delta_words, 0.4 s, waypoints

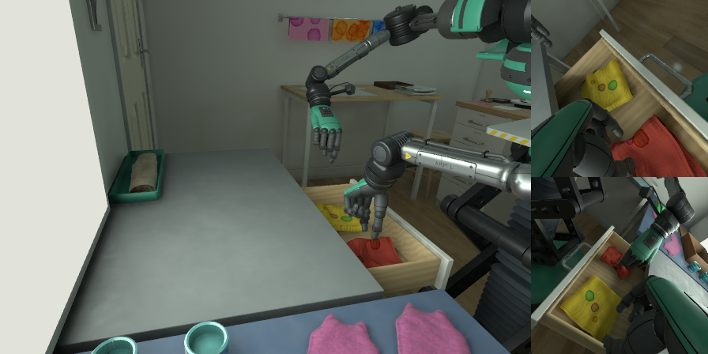R 184 296 867, -1 100 0, 22 0 -98, 22, tips 15 22 124, 15 73 126, 7 44 74, -10 40 66, -21 39 59. L 243 389 627, 3 98 -20, 15 -21 -97, 19, tips 15 -22 125, 15 -70 126, 6 -43 75, -10 -40 66, -22 -39 60. Base. Camera 1089, 1 39 92, 100 -2 0

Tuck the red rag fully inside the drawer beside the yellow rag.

R right 0 close 1t500500500i500500500m500500500r500500500l500500500 L left 1 up 34 near 9 tipaway 5 ccw 3 tipleft 1 open 2t500502500i500497500m500500500r500500500l500500500 B500500500
